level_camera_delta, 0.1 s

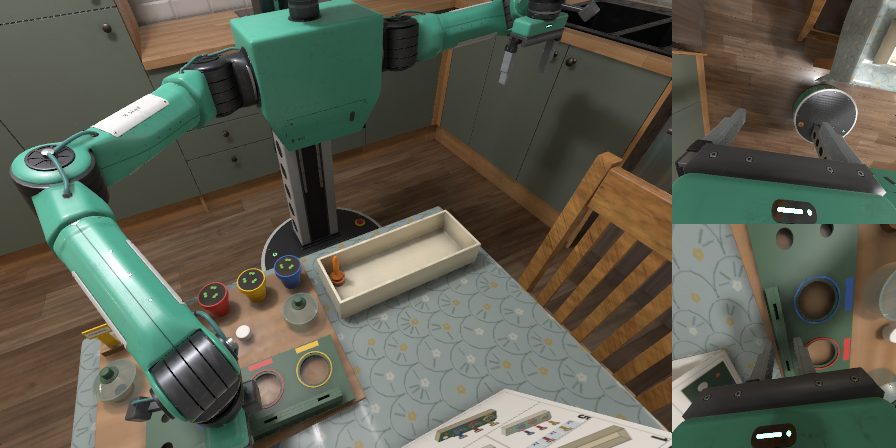R -179 581 145, -1 100 0, -34 0 94, 29. L 433 350 835, 1 100 0, -91 1 -42, 110. Camera 635, -4 71 70, 100 6 0

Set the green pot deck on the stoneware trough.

R501515499500500500500 L500500500
